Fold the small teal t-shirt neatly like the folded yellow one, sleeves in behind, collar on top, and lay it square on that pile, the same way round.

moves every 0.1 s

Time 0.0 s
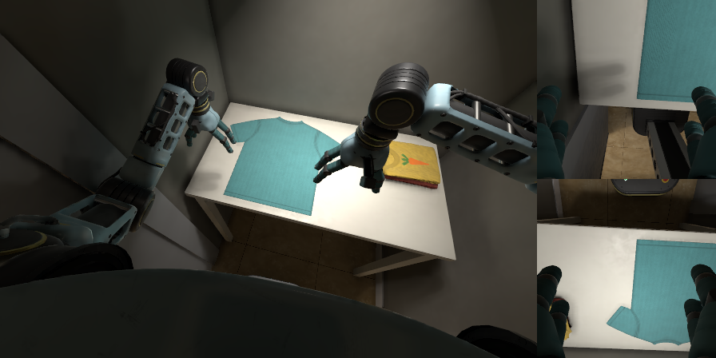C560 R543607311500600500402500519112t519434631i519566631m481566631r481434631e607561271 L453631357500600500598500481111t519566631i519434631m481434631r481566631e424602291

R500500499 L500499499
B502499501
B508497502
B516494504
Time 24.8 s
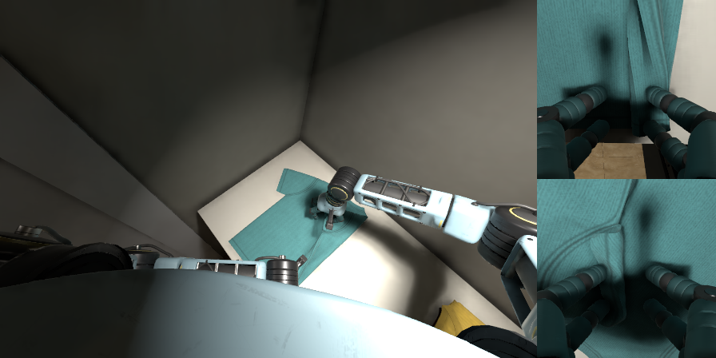C560 R547675314500600500404500529034t519475631i519525631m481525631r481476631e598585269 L505675259500600500564500424034t518525631i519475631m481475631r481525631e428618261

R516500489500505500500 L508499496500505500500 B501502519
R515500490500504500500 L507499496500504500500 B501502517
R514499490500504500500 L506500497500504499500 B500501516
R513499491500504500500 L505500497500504499500 B500501514
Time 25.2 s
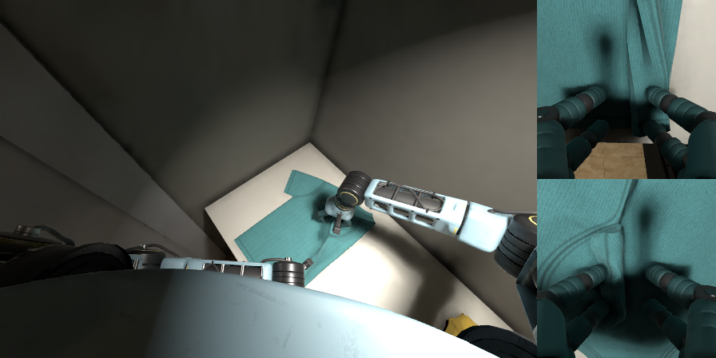C560 R552675310500600500406500534034t519475631i519525631m481525631r481476631e602584265 L507674258500600500560500420034t518525631i519475631m481475631r481525631e431618261

R511499491 L505500497 B500501513
R510499492500503500500 L505500496500503500500 B501502512
R508500493500503500500 L504500497 B501501511
R507500494 L503500498500502500500 B501501509
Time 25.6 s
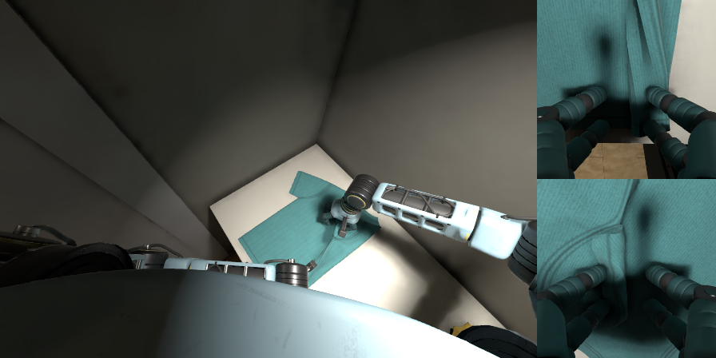C560 R556675308499600500407499537034t519475631i519525631m481525631r481476631e605583262 L509674257500600500557500418034t518525631i519475631m481475631r481525631e433618262

R506500495500502499500 L502499498500502500500 B500500507
R505499495 L502499498 B500501506
R504499496 B500500504
R502499497500501500500 L500500499501501500500 B500500503
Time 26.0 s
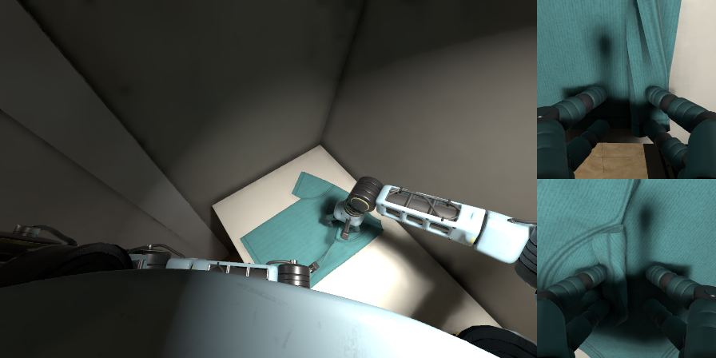C560 R558675307500600500408500539034t519475631i519525631m481525631r481476631e606583261 L510674257500600500556500417034t518525631i519475631m481475631r481525631e434618262

L500500499
hold
hold
hold
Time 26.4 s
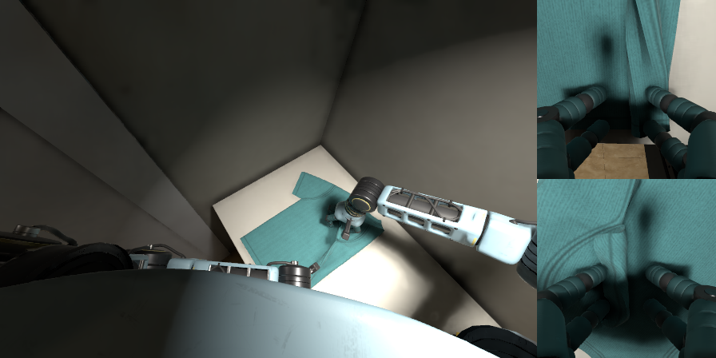C560 R558675306500600500408500539034t519475631i519525631m481525631r481476631e607583260 L510674256500600500555500417034t518525631i519475631m481475631r481525631e434618262

hold
R499500499 L501500497
R500501499 L503501494
L504501491
R501501499 L505502490
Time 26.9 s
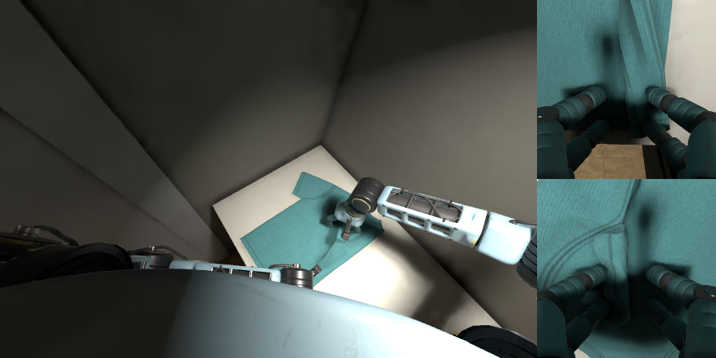C560 R558675306500600500408500539034t519475631i519525631m481525631r481476631e607583260 L511675255500600500555500417034t518525631i519475631m481475631r481525631e435619261

R501501499 L503502493
L501503496
R500501499 L500503498
R499501499 L499504499
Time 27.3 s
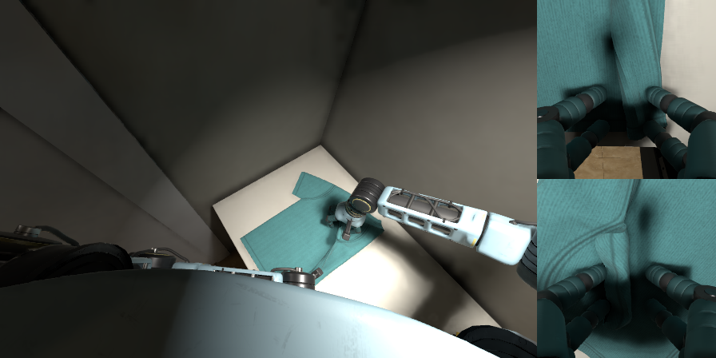C560 R559676306500600500408500539034t519475631i519525631m481525631r481476631e607583260 L512676254500600500555500417034t518525631i519475631m481475631r481525631e436619260

R498501500 L498503501
R496500501 L496501504
R494500502 L495500506
R493499502 L495500506
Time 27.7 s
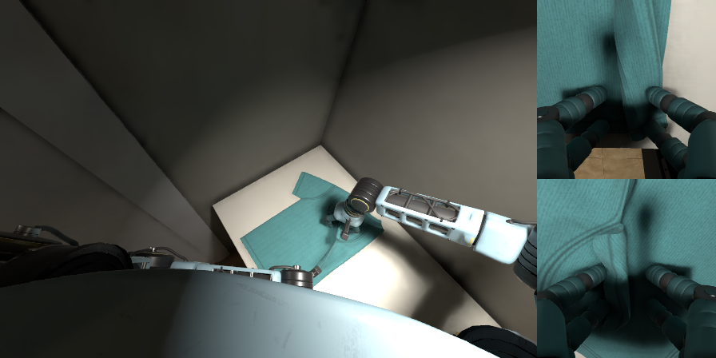C560 R558676306500600500408500539034t519475631i519525631m481525631r481476631e606584261 L511676255500600500555500417034t518525631i519475631m481475631r481525631e435619260

R492499502 L495500506
R493499502 L495500506
R493499502 L495500506
R493499502 L494500506
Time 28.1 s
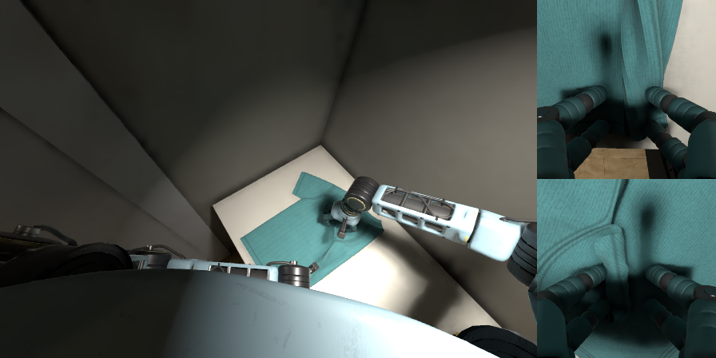C560 R555676307500600500408500539034t519475631i519525631m481525631r481476631e605584262 L510676257500600500555500417034t518525631i519475631m481475631r481525631e434618261

R493499502 L494500506
R493500502 L494500506
R493500502 L495500506r500501500
R493500502 L495500506r500501499
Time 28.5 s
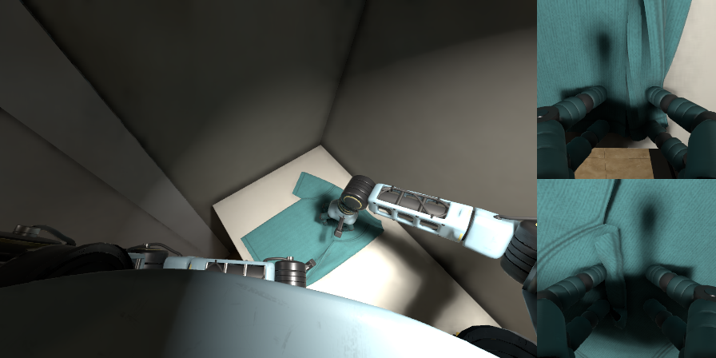C560 R553676308500600500408500539034t519475631i519525631m481525631r481475631e604585263 L508676259500600500555500417034t518525631i519475631m481475631r481525631e432618262

R493499502 L495500506
R493499502 L495500506
R493499502 L495500506
R493499501 L495500506
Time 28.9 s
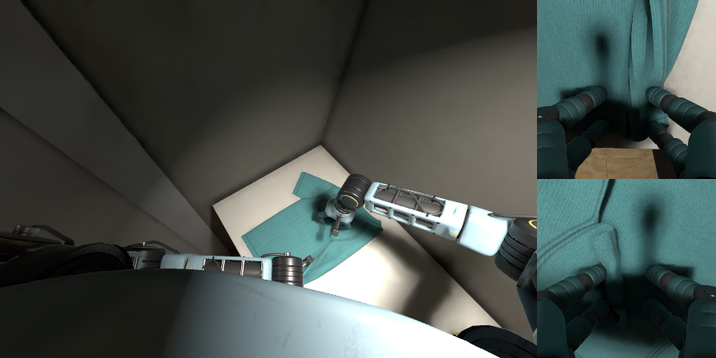C560 R552676309500600500408500539034t519475631i519525631m481525631r481475631e602585264 L507676261500600500555500417034t518525631i519475631m481475631r481526631e431618263

R495499501 Lr500499501
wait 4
R499500499
hold
R498500500r500499500 L500500497t500499499r500499499
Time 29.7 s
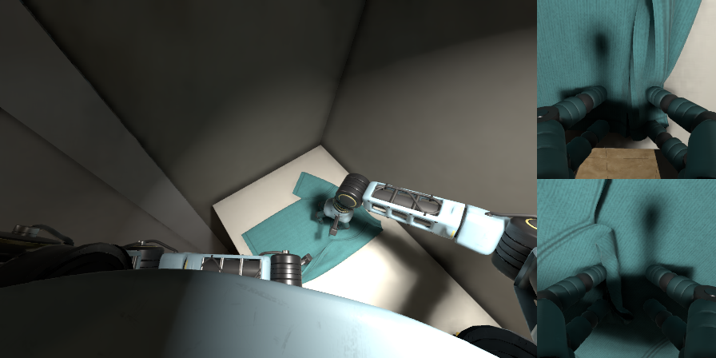C560 R551676310500600500408500539034t519475631i519525631m481525631r481475631e602586265 L506676262500600500555500417034t518525631i519475631m481475631r481525631e430617263

R497500500 L502500495
R495499501 L503500493
R495499501 L504499493
R495499501 L504499493t500501501
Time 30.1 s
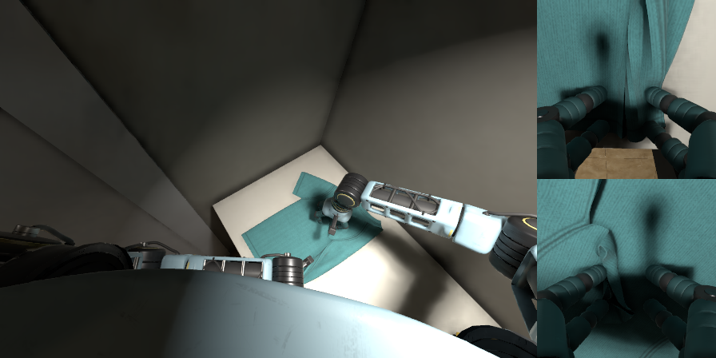C560 R549676310500600500408500539034t519475631i519525631m481525631r481474631e601586265 L507676261500600500555500417033t518524630i519475631m481475631r481524631e431618262

R495499501 L504500493r500501501
R494499501 L504500493
R494499501r500501500 L504500493
R495499502 L504499493
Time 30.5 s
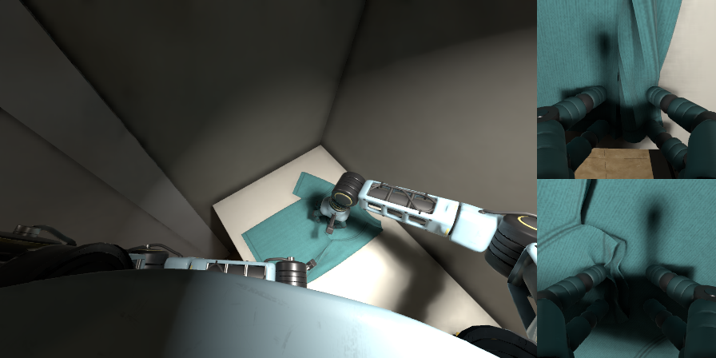C560 R548676310500600500408500539034t519475631i519525631m481525631r481474631e600586266 L509676259500600500555500417034t518525631i519475631m481475631r481525631e433618261

R495499502 L503500493
R495499501 L503500493
R494499501 L503500493e504500501
R494499501 L504499493
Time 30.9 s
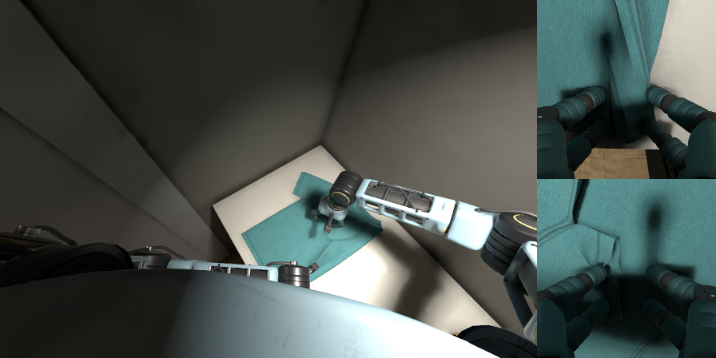C560 R546676311500600500408500539034t519475631i519525631m481525631r481475631e599587267 L510676256500600500555500417034t518525631i519475631m481475631r481525631e434618261

R495500501 L504499493
R495500501 L504500492
R495499501 L504500492
R495499501 L504500493
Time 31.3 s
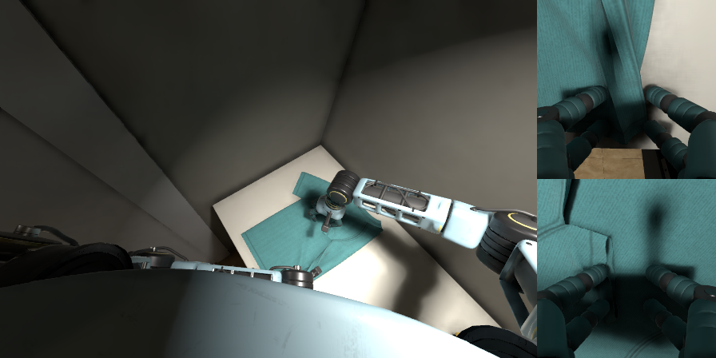C560 R545676312500600500408500539034t519475631i519525631m481525631r481475631e598587268 L512676254500600500555500417034t518525631i519475631m481475631r481525631e436619260

R495499501 L504500493
R496499501
hold
hold
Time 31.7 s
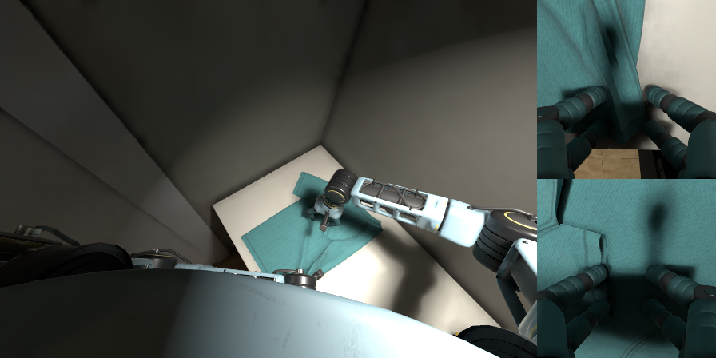C560 R544676312500600500408500539034t519475631i519525631m481525631r481475631e597588268 L513676253500600500555500417034t518525631i519475631m481475631r481525631e437619259

hold
hold
R499497501 L499497499
R499494502 L499494499
R499490504 L499491499
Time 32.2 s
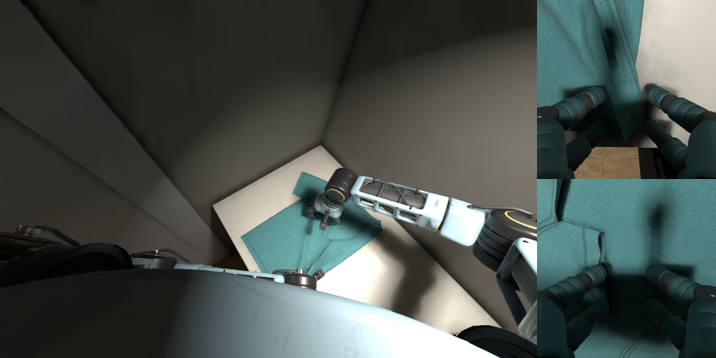C560 R544675313500600500408500539034t519475631i519525631m481525631r481475631e597587268 L513676253500600500555500417034t518525631i519475631m481475631r481525631e437619259

R499488506 L499489500
R499486507 L499487500
R498484508 L500486500
R498483508 L499485499
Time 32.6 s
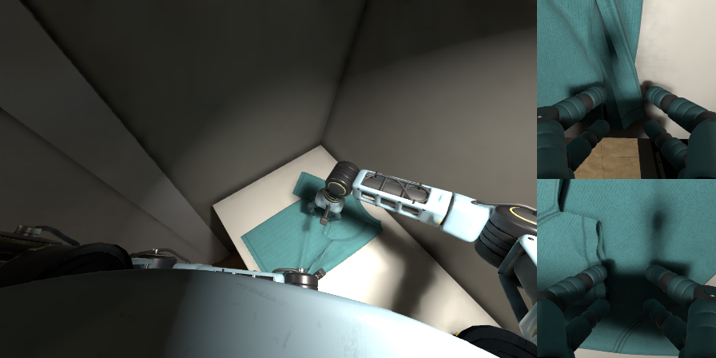C560 R543670316500600500408500539034t519475631i519525631m481525631r481475631e597586269 L513671253500600500555500417034t518525631i519475631m481475631r481525631e437619259

R498484508 L500485499
R498485507 L499486499
R498486507 L500487499
R499487506 L499489499
